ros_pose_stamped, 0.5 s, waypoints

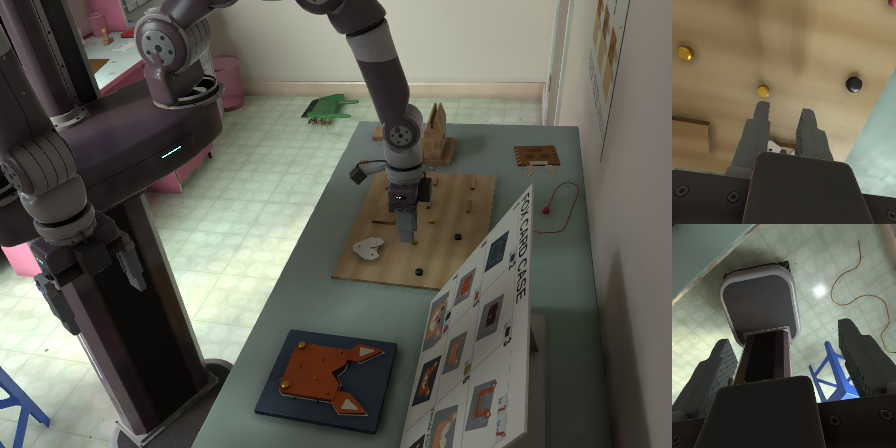R 287 -168 222, 0 0 -100, 0 -100 0, 94. L 416 364 57, 1 -1 -100, 43 -90 1, 27. Base. Camera 962 -363 746, -58 57 -59, 75 65 -11
right_pose: {position: {x: 0.2873, y: -0.1681, z: 0.2216}, orientation: {x: 1.000, y: 0.000, z: -0.001, w: 0.000}}
right_gripper: {position: 0.0940}
left_pose: {position: {x: 0.4161, y: 0.3642, z: 0.0569}, orientation: {x: 0.975, y: 0.220, z: 0.004, w: 0.006}}
left_gripper: {position: 0.0270}
base: {forward: 0.0000, left: 0.0000, turn_left: 0.000}

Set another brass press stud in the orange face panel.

right_pose: {position: {x: 0.2874, y: -0.1682, z: 0.2215}, orientation: {x: 1.000, y: 0.000, z: -0.001, w: 0.000}}
left_pose: {position: {x: 0.4126, y: 0.3884, z: 0.0456}, orientation: {x: 0.976, y: 0.220, z: 0.003, w: 0.000}}
base: {forward: -0.0001, left: 0.0001, turn_left: 0.000}
